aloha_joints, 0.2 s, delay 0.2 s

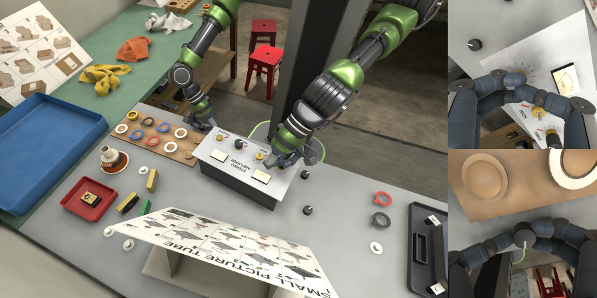R joints 13 3 55 38 -72 59, 402 -230 4, 0 -5 -100, 1 -100 5, 18, tips 0 -17 129, 12 18 131, -12 17 130. L joints -13 -5 87 16 -44 155, 483 115 134, 0 0 -100, 86 -50 1, 0, tips 0 0 124, 12 -4 129, -12 -3 129. Torso joints 834. Base. Camera 852 185 703, -48 -34 -81, -54 84 -4
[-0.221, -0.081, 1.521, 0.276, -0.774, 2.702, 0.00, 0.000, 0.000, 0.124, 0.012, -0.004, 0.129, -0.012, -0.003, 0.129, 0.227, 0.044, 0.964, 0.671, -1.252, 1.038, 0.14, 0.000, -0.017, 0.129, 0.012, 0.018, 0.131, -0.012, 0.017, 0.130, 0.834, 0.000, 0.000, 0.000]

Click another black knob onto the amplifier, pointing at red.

[-0.218, -0.082, 1.516, 0.287, -0.772, 2.685, 0.25, 0.000, 0.027, 0.130, 0.012, -0.024, 0.131, -0.012, -0.024, 0.130, 0.207, -0.088, 1.362, 0.639, -1.453, 1.217, 0.01, 0.000, -0.005, 0.122, 0.012, 0.007, 0.125, -0.012, 0.007, 0.125, 0.834, 0.000, 0.000, 0.000]
